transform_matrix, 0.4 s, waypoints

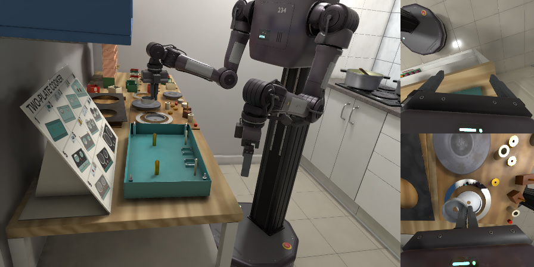R 462 -336 113, 0 0 -100, -97 23 0, 3. L 483 296 105, 0 0 -100, 71 71 0, 110. Base. Camera 1041 790 496, -56 -73 -40, -81 57 10
right matrix: -0.228 -0.974 -0.005 0.462 -0.974 0.228 -0.004 -0.336 0.005 0.004 -1.000 0.113; gripper: 0.003
left matrix: -0.705 0.709 0.002 0.483 0.709 0.705 0.000 0.296 -0.002 0.002 -1.000 0.105; gripper: 0.110
base: 0.000 0.000 0.000

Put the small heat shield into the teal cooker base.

right matrix: -0.228 -0.974 -0.002 0.516 -0.974 0.228 0.001 -0.196 -0.001 0.002 -1.000 0.113; gripper: 0.000
left matrix: -0.705 0.709 0.003 0.483 0.709 0.705 0.000 0.296 -0.002 0.002 -1.000 0.105
